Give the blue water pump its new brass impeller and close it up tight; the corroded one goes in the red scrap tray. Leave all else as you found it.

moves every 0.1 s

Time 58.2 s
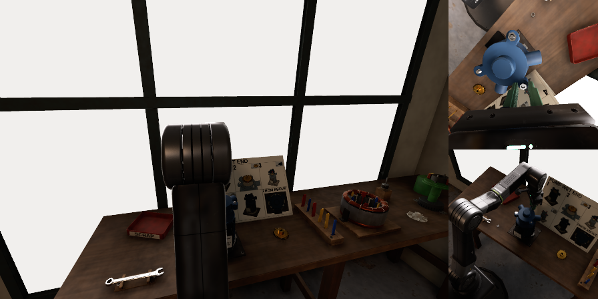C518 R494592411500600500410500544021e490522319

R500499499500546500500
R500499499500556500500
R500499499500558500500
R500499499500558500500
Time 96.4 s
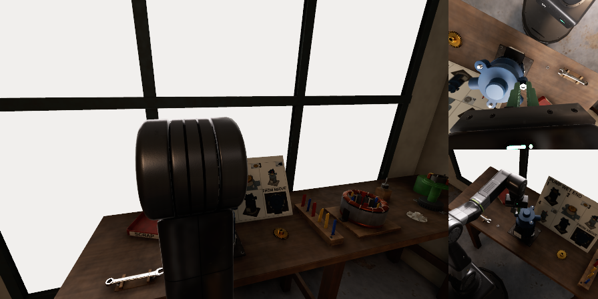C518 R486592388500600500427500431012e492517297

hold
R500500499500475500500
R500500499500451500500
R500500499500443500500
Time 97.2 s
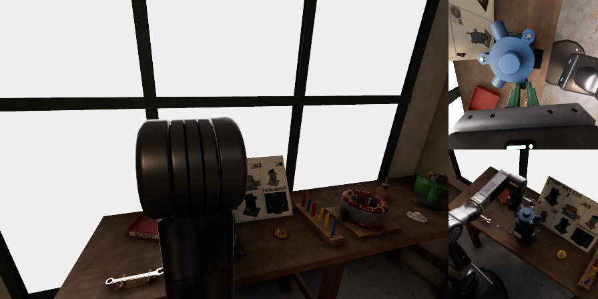C518 R486592388500600500540500408012e492517297

R500500500500442500500
R500500500500442500500
R500500500500442500500
R500500500500442500500
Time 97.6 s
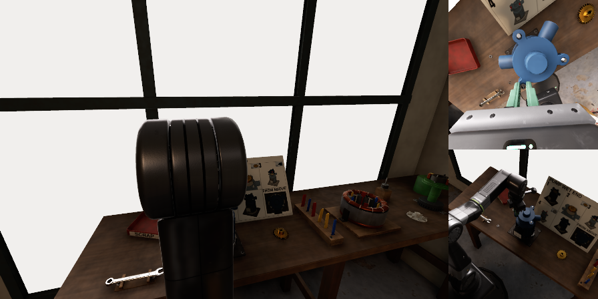C518 R486592388500600500598500482012e492517297

R500499500500442500500
R500499500500441500500
R500499500500441500500
R500499500500442500500
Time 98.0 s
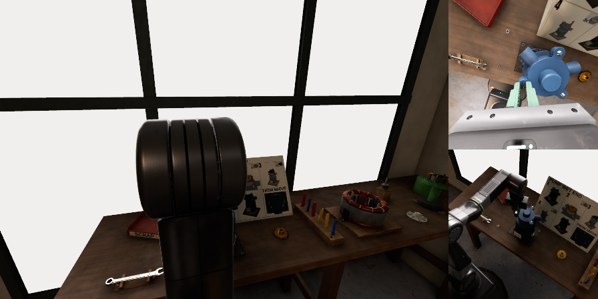C518 R487592388500600500583500556012e492517297

R500499500501442500500
R500499500501442500500
R500499500500442500500
R500499500500442500500
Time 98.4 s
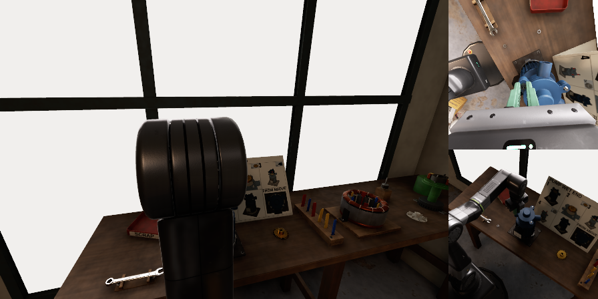C518 R487592388500600500500500600012e492517297

R500499500500442500500
R500499500500442500500
R500499500500442500500
R500499500500442500500
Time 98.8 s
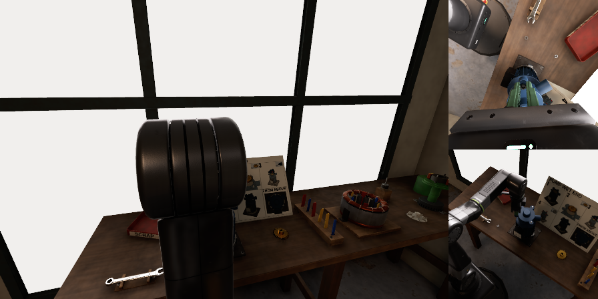C518 R487592388500600500424501564012e492517297

R500499499500446500510
R500499499500466500509
R500500499500487501500
hold
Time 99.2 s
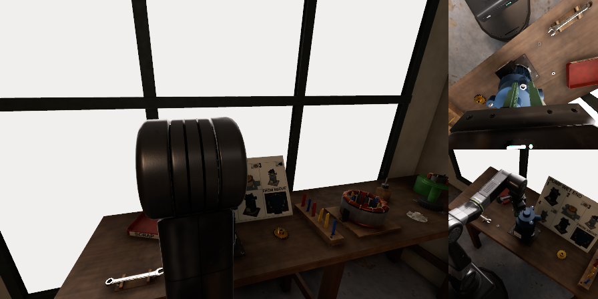C518 R487592388500600500404500527021e492517297

R500500500500504500500
R500499500500525500500
R500499499500546500500
R500500499500556500500
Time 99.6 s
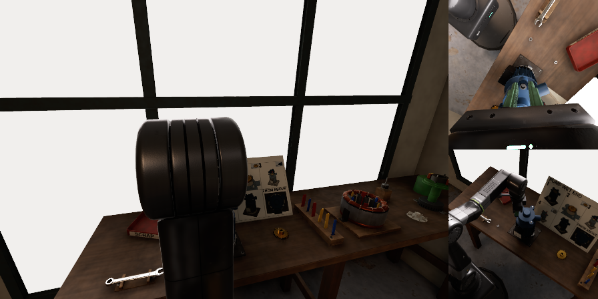C518 R486592388500600500426500567021e492517297

R500500499500558500500
R500500500500559500500
R500499500500558500500
R500499500500558500500
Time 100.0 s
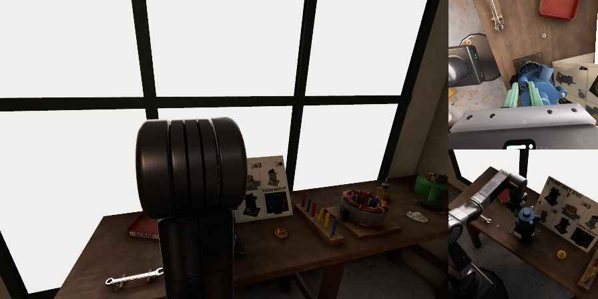C518 R486592388500600500504500600021e492517297

R500500499500558500500
R500500499500558500500
R500500499500558500500
R501499500500558500500
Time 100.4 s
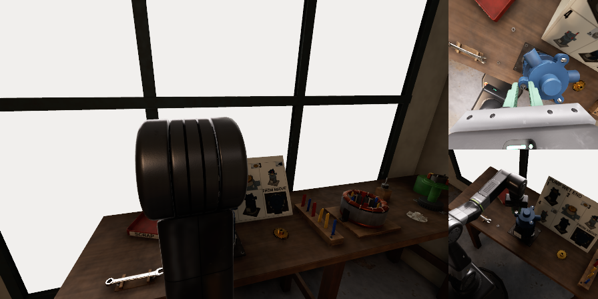C518 R486592388500600500579500561021e492517297

R501499500500558500500
R500500499500559500500
R500500499500559500500
R500500499500558500500
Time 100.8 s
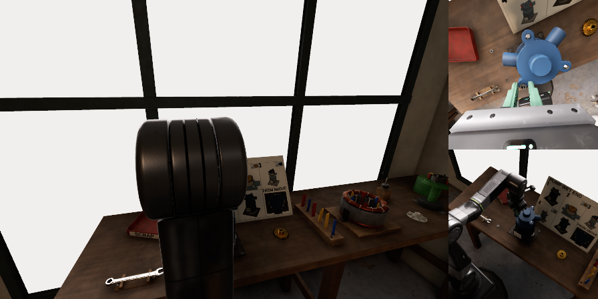C518 R487592388501600500598500478021e492517297

R500500500500558501500
R500500500500558501500
R500499500500558500500
R500499499500558500500
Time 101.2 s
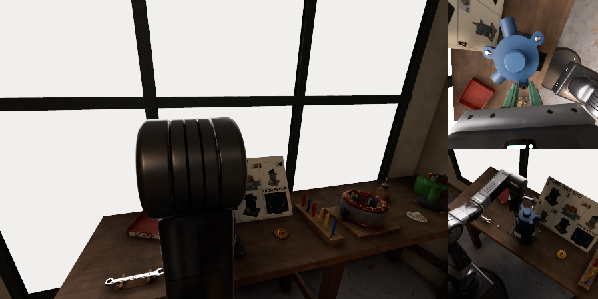C518 R486592388500600500546500411021e492517297

R500499499500558500500
R500500499500558500500
R500500500500558500500
R500500500500558500500
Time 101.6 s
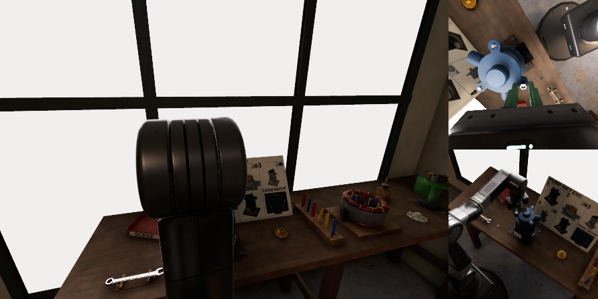C518 R486592388500600500472500404021e492517297

R500499499500554500479
R500499499500534500500
R500500499501512500500
hold
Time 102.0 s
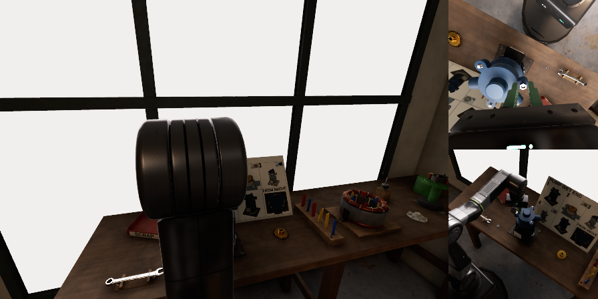C518 R486592388500600500428500431017e492517297

R500499499500500500500
hold
hold
hold
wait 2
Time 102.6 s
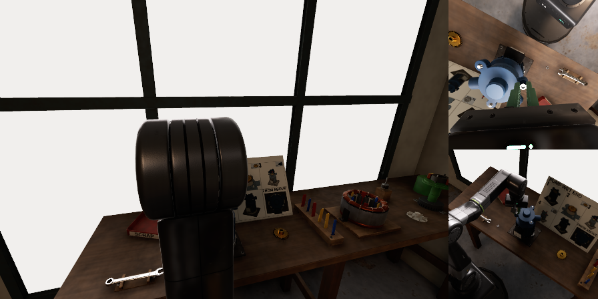C518 R486592388500600500428500431012e492517297

hold
hold
R500499499500476500500
R500499499500452500500
R500499499500443500500
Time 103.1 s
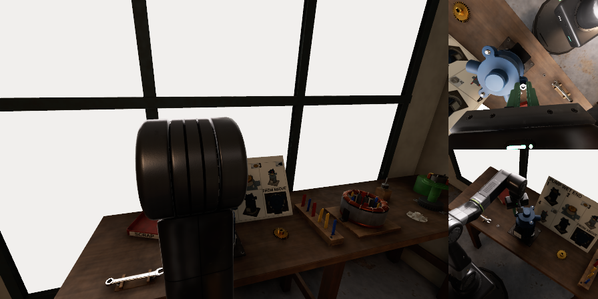C518 R486592388500600500466500406012e492517297

R500499499500442500500
R500499499500442500500
R500499499500442500500
R500499499500442500500
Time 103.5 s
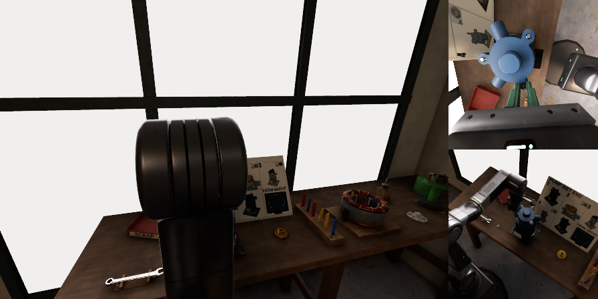C518 R486592388500600500550500413012e492517296

R500499499500442500500
R500499499500442500500
R500499499500442500500
R500499499500442500500
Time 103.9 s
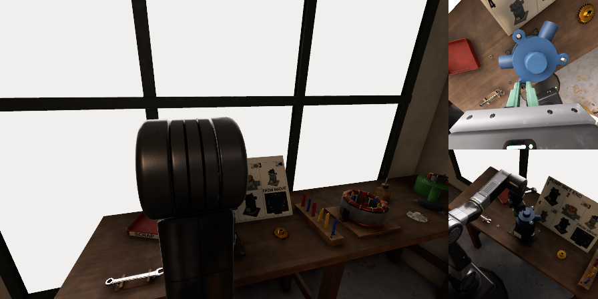C518 R486592388500600500598500482012e492517296

R500499499500442500500
R499499499500442500500
R499499499500442500500
R499499499500442500500
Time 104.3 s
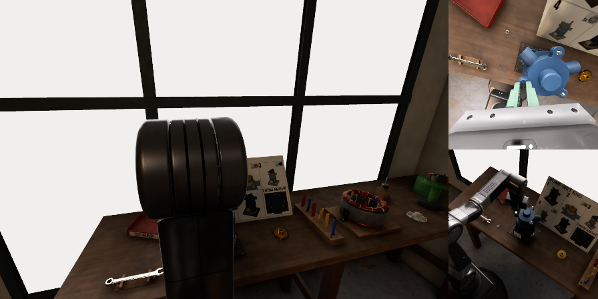C518 R486592388500600500577500564012e492517297

R499499499500442500500
R499499499500442500500
R499499499500442500500
R499499499500442500500
